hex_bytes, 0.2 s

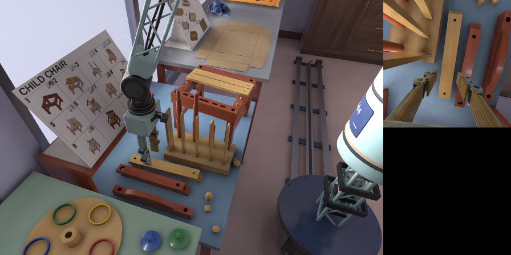R -160 736 611, 1 100 0, -29 0 -96, 61. Base. Camera 819, 0 70 72, 100 0 0

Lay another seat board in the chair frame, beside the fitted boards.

7FF806870800800800A71800800800
